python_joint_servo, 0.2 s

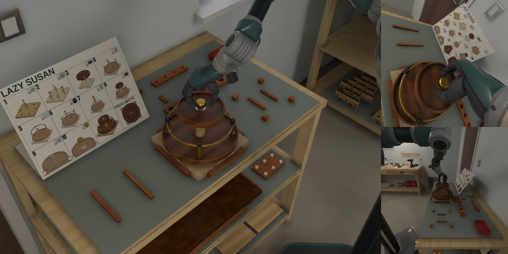R joints 95 55 -126 115 -145 52 -91, 520 -197 198, -1 -1 -100, 100 -4 -1, 42, tips 15 18 124, 23 75 126, 6 76 125, -10 40 66, -22 39 59. Torso joints 873. Base. Camera 511 788 1066, 3 -71 -70, -100 -4 0
arm.servo_j([1.658, 0.963, -2.198, 2.004, -2.529, 0.909, -1.588])
arm.gripper.move(0.042)
arm.move_thumb(0.015, 0.018, 0.124)
arm.move_index(0.023, 0.075, 0.126)
arm.move_middle(0.006, 0.076, 0.125)
arm.move_ring(-0.010, 0.040, 0.066)
arm.move_little(-0.022, 0.039, 0.059)
torso.move(0.873)
base.move(0.000, 0.000, 0.000)

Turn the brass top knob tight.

arm.servo_j([1.717, 1.025, -2.274, 1.934, -2.386, 0.544, -2.088])
arm.gripper.move(0.043)
arm.move_little(-0.021, 0.039, 0.059)
